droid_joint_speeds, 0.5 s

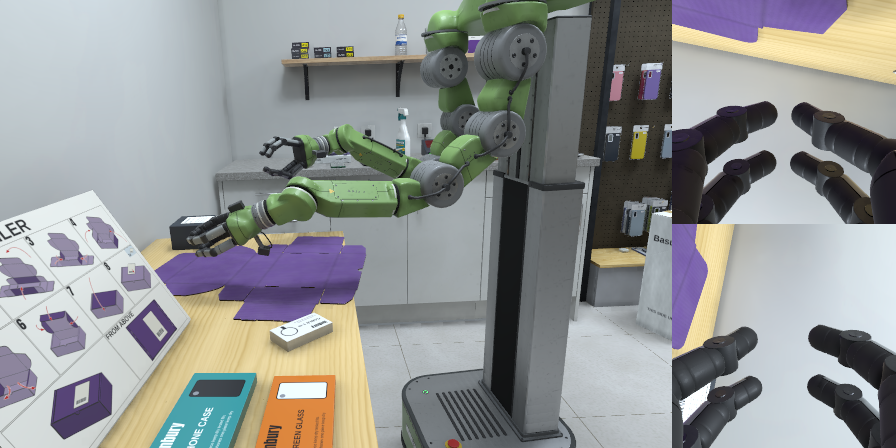R joints -3 -21 39 100 48 -51 -22, 616 -76 253, 89 43 -17, 11 15 98, 31, tips 18 -24 147, 18 23 147, -18 23 147, -18 -23 147. L joints 5 9 32 54 41 -37 -103, 777 190 114, 91 -19 -38, 13 97 -18, 8, tips 18 12 146, 18 -12 147, -18 -13 147, -18 13 147. Torso joints 725. Base. Camera 590 1178 404, -12 -96 -26, -99 13 -4

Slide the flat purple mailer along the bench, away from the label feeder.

[-0.25, -0.03, 0.14, -0.19, -0.86, -1.11, -0.21, 0.75, 0.000, 0.000, 0.000, 0.000, 0.000, 0.000, 0.000, 0.000, 0.000, 0.000, 0.000, 0.000, 0.02, 0.22, 0.16, -0.28, -0.10, -0.95, 0.23, 0.94, 0.000, 0.000, 0.000, 0.000, 0.000, 0.000, 0.000, 0.000, 0.000, 0.000, 0.000, 0.000, 0.000, 0.000, 0.000, 0.000]
